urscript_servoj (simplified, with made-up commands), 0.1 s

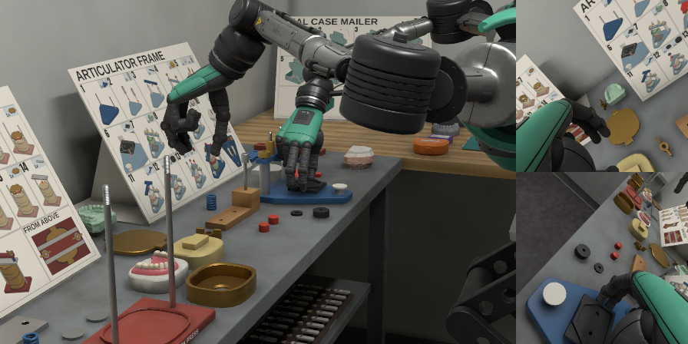R joints 110 51 -111 107 117 -45 -48, 472 -85 32, 4 -1 -100, 2 100 -1, 55, tips 14 11 124, 24 81 125, 6 82 125, -10 43 56, -22 42 51. L joints 119 71 -97 118 73 -71 50, 525 253 174, 0 -1 -100, -100 1 0, 36, tips 15 -22 124, 24 -72 126, 6 -72 125, -10 -40 66, -22 -40 59. Torso joints 196. Base. Camera -33 1378 479, 37 -89 -27, -93 -38 -1
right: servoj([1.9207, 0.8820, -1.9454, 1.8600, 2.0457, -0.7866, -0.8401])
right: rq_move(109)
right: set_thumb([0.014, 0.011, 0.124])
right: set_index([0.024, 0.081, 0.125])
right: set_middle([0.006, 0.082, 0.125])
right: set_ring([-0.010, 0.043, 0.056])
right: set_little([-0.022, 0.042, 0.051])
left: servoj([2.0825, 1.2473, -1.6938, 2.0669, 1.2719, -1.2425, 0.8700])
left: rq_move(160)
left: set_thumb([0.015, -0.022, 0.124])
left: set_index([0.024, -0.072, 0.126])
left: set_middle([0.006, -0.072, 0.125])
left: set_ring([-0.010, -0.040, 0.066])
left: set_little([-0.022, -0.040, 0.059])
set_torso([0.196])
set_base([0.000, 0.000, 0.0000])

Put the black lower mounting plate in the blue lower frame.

right: servoj([1.9169, 0.8856, -1.9437, 1.8558, 2.0501, -0.7917, -0.8486])
right: rq_move(148)
right: set_thumb([0.015, 0.027, 0.122])
right: set_index([0.023, 0.073, 0.124])
right: set_middle([0.006, 0.075, 0.123])
right: set_little([-0.021, 0.042, 0.051])
left: servoj([2.0826, 1.2460, -1.6938, 2.0668, 1.2716, -1.2432, 0.8709])
left: rq_move(159)
left: set_thumb([0.015, -0.021, 0.124])
left: set_little([-0.021, -0.040, 0.059])
